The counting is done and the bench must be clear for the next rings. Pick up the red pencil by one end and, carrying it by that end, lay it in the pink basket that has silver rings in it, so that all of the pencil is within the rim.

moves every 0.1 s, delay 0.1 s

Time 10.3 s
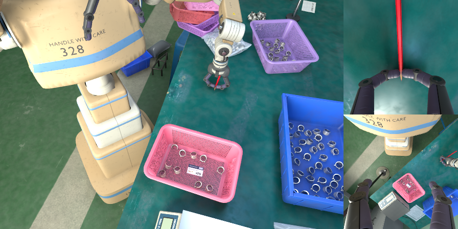C553 R465591387500600500587500550126t500426646i500574647e406553382 L550706441500600500593499464002t500510629i500491630e553620490

L509471486500493502500t500497498i500506497e506483486
L512470480500491502500t500496498i500507497e507478482
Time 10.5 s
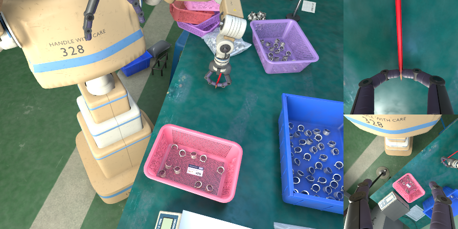C553 R465591388500600500587500550126t500426646i500574647e406552382 L551703440500600500594500467002t500510629i500491630e553619489

L517468471500487503500i500507496e508474473
L521467462499482503500t500495497i500508496e507475465
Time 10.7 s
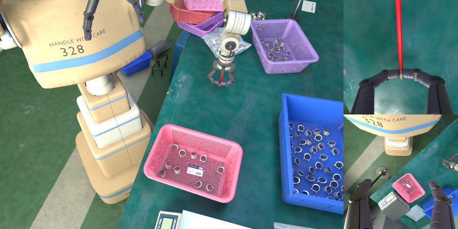C553 R465591387500600500587500550126t500426646i500574647e406553382 L554695434498600500597502475002t500510630i500492630e555611483

L524468455499479504500e505475458
L522471451498477504500e500476454
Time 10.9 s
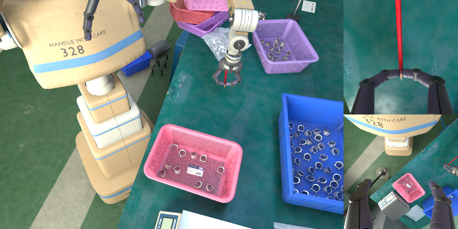C553 R465591387500600500587500550126t500426646i500574647e406552382 L559689426495600498599505489001t500510629i500492630e556606475

L520476449498477504500e498477452
L518478447497476503500e493476450
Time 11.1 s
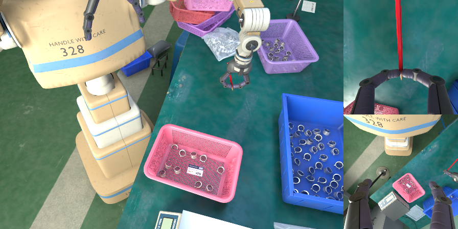C553 R465591387500600500587500550126t500426646i500574647e406553382 L563685418492600497600508501001t500510629i500492630e556604470

L514480445497475503500e489480448
L511482445496475503500e485487448
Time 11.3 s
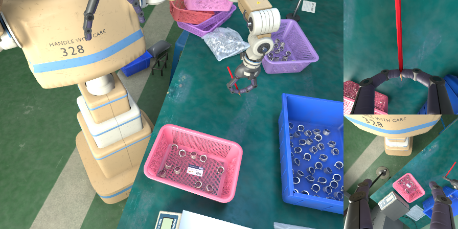C553 R465591387500600500587500550126t500426646i500574647e406553382 L567681407490599494598511518001t500510629i500492630e555599460

L506485443496475503500
L502487442495475502500
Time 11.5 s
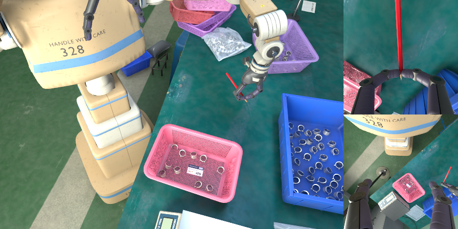C553 R465591387500600500587500550126t500426646i500574647e406552383 L569677396489599490593514534001t500510629i500492630e552595449

L495489442495476502500
L489491443495476502500
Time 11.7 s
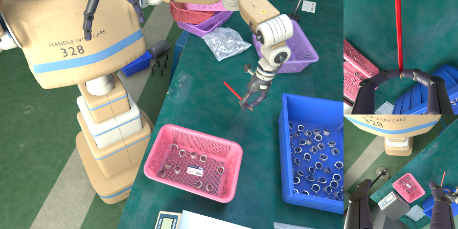C553 R465591387500600500587500550126t500426646i500574647e406553383 L570675383489598485585517550001t500510629i500492630e548596439

L481493444495477501500
L474494445495479500500
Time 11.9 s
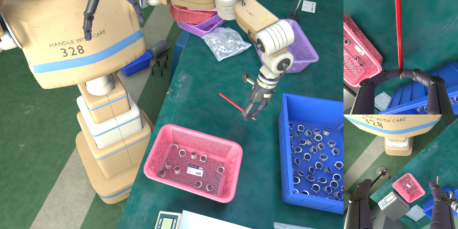C553 R465591387500600500587500550126t500426646i500574647e406553383 L567673368490597479572521566001t500510629i500492630e539598424

L466495447496481500500
L460497451496483500500
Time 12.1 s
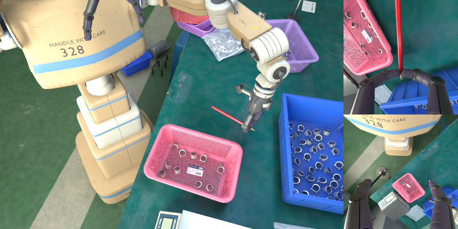C553 R465591387500600500587500550126t500426646i500574647e406553383 L564672359493597476564523573001t500510629i500492630e535599420

L453499456497486500500
L451501463497490500500
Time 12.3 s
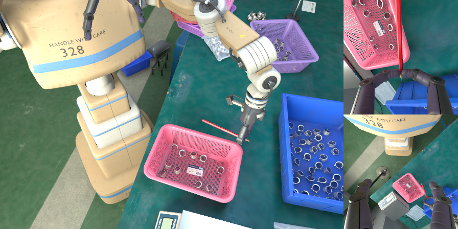C553 R465591387500600500587500550126t500426646i500574647e406553383 L554672346496596473553525581001t500510629i500492630e523601410

L454500472498494500500
L460500480498496500500
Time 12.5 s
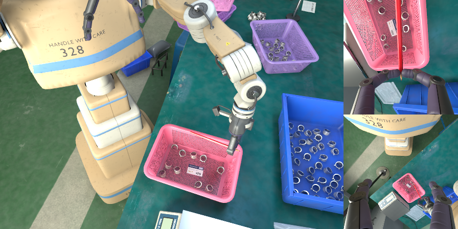C553 R465591387500600500587500550126t500426646i500574647e406553383 L546672340497596472548526584001t500510629i500492630e520601408

L470500488
L480500495
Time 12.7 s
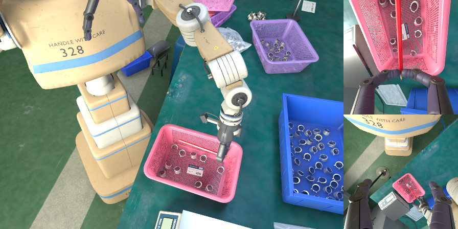C553 R465591387500600500587500550126t500426646i500574647e406553383 L536673334498595470545527585001t500510629i500492630e514602405

L490499499
L495499502
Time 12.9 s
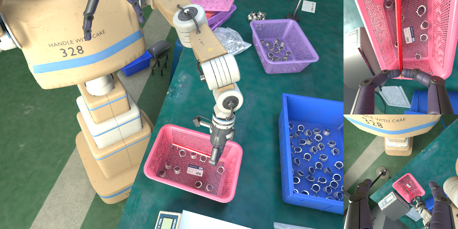C553 R465591387500600500587500550126t500426646i500574647e406553383 L533673333498595470545527585001t500510629i500492630e513602404

hold
hold
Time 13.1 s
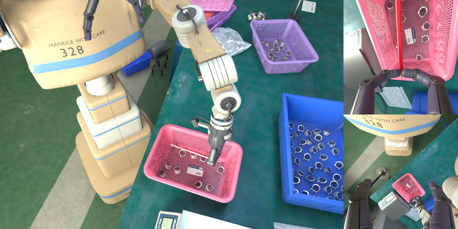C553 R465591387500600500587500550126t500426646i500574647e406553383 L533673333498595470545527585001t500510629i500492630e513602404

hold
hold
L497507505501499498500e504504501
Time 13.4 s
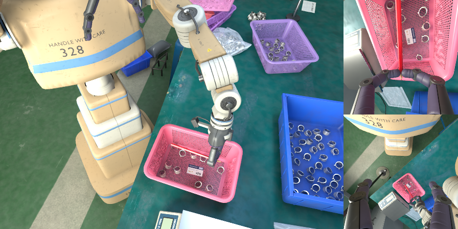C553 R465591387500600500587500550126t500426646i500574647e406553383 L533673333498595470545527585001t500510629i500492630e513602404

L496517506502499495500e508507503
L496531507503499493500e505514502
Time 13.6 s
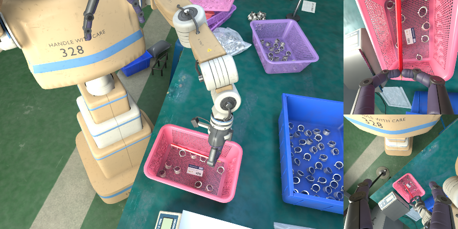C553 R465591387500600500587500550126t500426646i500574647e406553383 L533674333499596471545527585001t500510629i500492630e514602404

L496540507503499493500e498521499
L496544506502499495500e492528496
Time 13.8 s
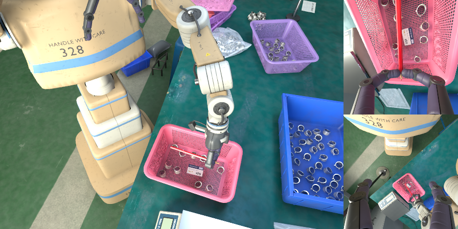C553 R465591388500600500587500550126t500426646i500574647e406553383 L533683334505596473546521586001t500510629i500492630e516607405

L497543504501500496500
L498535503
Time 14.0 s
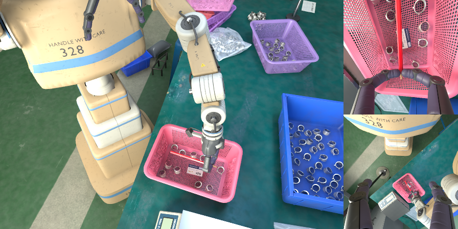C553 R465591387500600500587500550126t500426646i500574647e406553383 L532690335508596475546519587001t500510629i500492630e515610405

L498526502
L499517502
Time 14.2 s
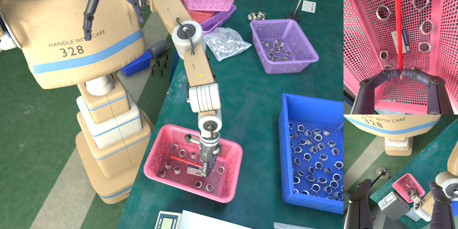C553 R465591387500600500587500550126t500426646i500574647e406553383 L533699335510596475547518587001t500510629i500492630e511617403

L498512502
L498509503
